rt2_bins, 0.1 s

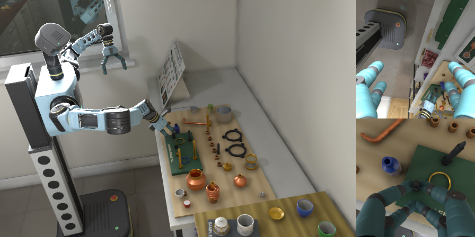R 517 -119 63, 50 12 -86, 26 -96 2, 4, tips 19 -9 129, 19 11 130, -19 5 130, -19 -4 130. L 305 300 258, 5 -34 -94, 99 16 0, 99, tips 19 58 131, 19 -57 131, -19 -57 131, -19 57 131. Base. Camera 329 -1493 1110, 14 81 -57, 97 -22 -8

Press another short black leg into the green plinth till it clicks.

0 128 128 130 128 128 128 255 128 128 128 128 128 128 128 128 128 128 128 128 128 128 128 128 128 128 28 128 128 128 128 128 128 128 128 128 128 128 128 128 128 128
